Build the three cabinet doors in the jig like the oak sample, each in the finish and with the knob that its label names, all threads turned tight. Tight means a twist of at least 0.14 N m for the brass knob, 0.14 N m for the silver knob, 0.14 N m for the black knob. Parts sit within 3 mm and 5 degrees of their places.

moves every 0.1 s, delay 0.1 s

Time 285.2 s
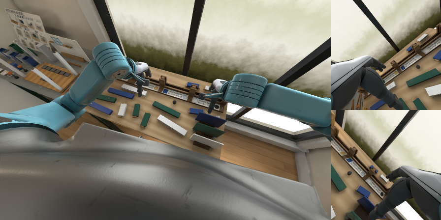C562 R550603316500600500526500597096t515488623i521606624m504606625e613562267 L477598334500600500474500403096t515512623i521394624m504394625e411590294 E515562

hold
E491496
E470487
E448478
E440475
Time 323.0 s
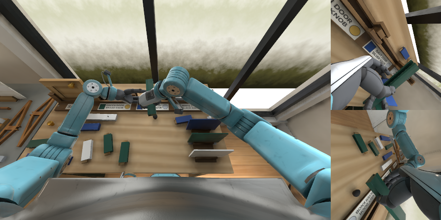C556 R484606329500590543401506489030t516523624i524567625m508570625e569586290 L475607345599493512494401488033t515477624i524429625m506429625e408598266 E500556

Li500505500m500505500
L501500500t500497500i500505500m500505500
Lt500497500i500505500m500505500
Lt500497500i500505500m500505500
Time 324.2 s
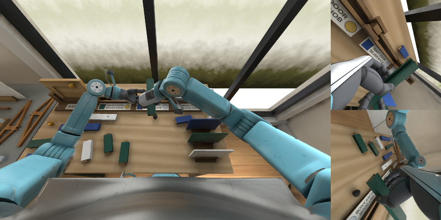C556 R483606328500590543401506488030t516523624i523568625m505570625e569585290 L478606345599493512495401488014t516469624i524440625m506440625e410598266 E500556

Rt500499500i500502500m500501500 Lm500512495
Rt500499500i500502500m500502500
Rt500499500i500503500m500502500
R500497498t500492500i500509500m500509500
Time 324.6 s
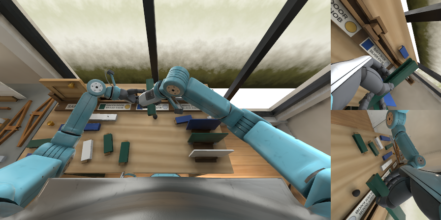C556 R483606329500590543401506489036t516520624i523570625m505572626e569585290 L478606345599493512495401488014t516469624i523441625m507441625e410598266 E500556

R500491496t500493500i500509500m501508500
R500482491t500495500i500505500m501505500
R500471486t499500500m501500500
R506467486500502500500 L498499501502501502500
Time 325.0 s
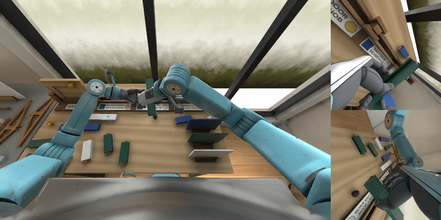C556 R484602327500590543401506489050t516514624i524579625m506580626e569584291 L478606345599493512495401488014t515469624i523441625m507441625e410598266 E500556

R516469489499506502500 L493498503505504506500
R532476496497511504500 L485497506510509511500
R548485504496516506500 L477496510516515517500
R558491509495520507500 L472494513520519522500
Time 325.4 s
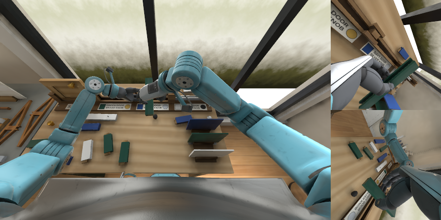C556 R490589322501591542400502497048t515515624i523578625m506579626e573582293 L475606346600501506502402481014t515469624i523441625m507441625e408595269 E500556

R563493511495522508500 L469494513521520525500
R564494511495522508500 L469494513521521526500
R564494511495522508500e543503470 L469495513520521525500
R564494512495522508500 L470495513519520525500
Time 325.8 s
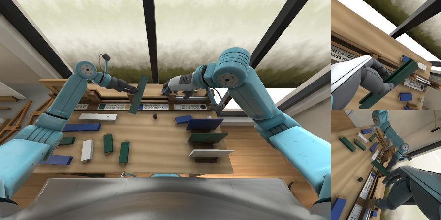C556 R516586326502594534404492527048t515515624i523578625m506579626e592583283 L462605350592536483524417449014t515469624i523441625m507441625e402585278 E500556

R564494512496522508500 L470497512519520525500
R564494511496523508500 L471497511519521525500
R564494511495523508500 L471497511519520525500
R564494512495522508500 L471497511519520525500
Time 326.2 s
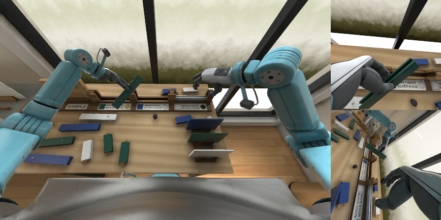C556 R543583331500596528420483557048t515515624i523578625m506579626e609582269 L448605355565572474529445421014t515469624i523441625m507441625e398576282 E500556

R564494512496522508500e522492471 L471498510519520525500
R563494511496522507500e517493475 L472499509519520525500
R560495510496521507500e514493479 L473500508518520524500
R551495509496517506500e510493485 L476502507516517520500
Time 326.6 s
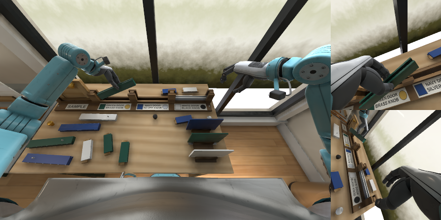C556 R570581335496597522445479581048t515515624i523578625m506579626e619579257 L434605360527595484517479404014t515469624i523441625m507441625e393572281 E500556

R536497506497513504500 L481506505512513514500
R520498504499508502500 L488507504508508507500
R508500502 L495507501503503501500
L499504501
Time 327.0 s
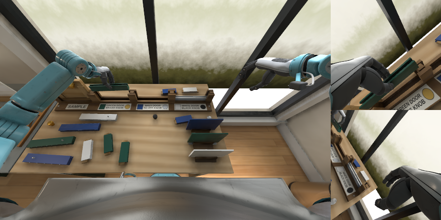C556 R586579338493598519463479591048t515515624i523578625m506579626e622577252 L425608363504600500500500400014t516469624i523441625m507441625e388571276 E500556

R500500500 L500502500500500499500
Li499510497
hold
hold
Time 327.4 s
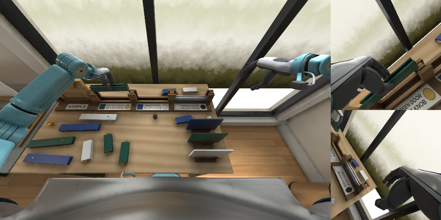C556 R587579338493598519464479591048t515515624i523578625m506579626e622577252 L425609363505600500499500400014t516469624i523441625m507441625e388572275 E500556

L500500500
L499501500
L499502501500499500500
L500503501
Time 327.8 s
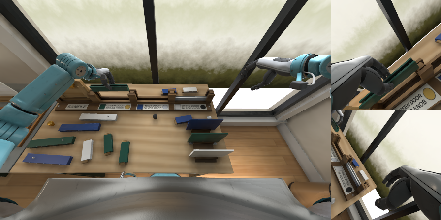C556 R587579338493598519463479591048t515515624i523578625m506579626e622577252 L425609363505600500499500400014t516469624i524441626m507441625e388572275 E500556

L500504500
L500506500
L499507500
L499507500
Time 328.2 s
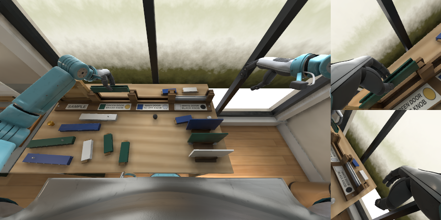C556 R587579338493598519463479591048t515515624i523578625m506579626e622577252 L425611363505600500500500400014t516469624i524441626m507441625e388572275 E500556

L498505500
L499504500500500502500
L500504500501500503500
L502504500501500504500
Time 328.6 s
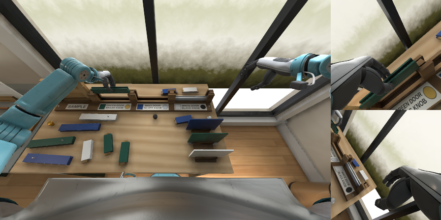C556 R587579338493598519463479591048t515515624i523578625m506579626e622577252 L424614363503600500500500400014t516469624i524441626m507441625e389573275 E500556

L502504500500500503500
hold
L501501500
hold
hold
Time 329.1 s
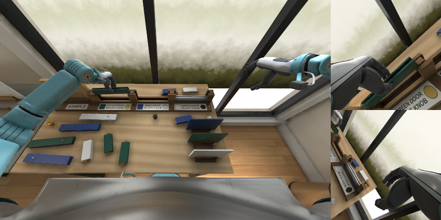C556 R587579338493598519463479591048t515515624i523578625m506579626e622577252 L425615364500600501500501400014t516469624i524441626m507441625e389574275 E500556

L501500500500500501500
L501499500500500502500
L501499500500500503500
L501501500500500503500
L500504500
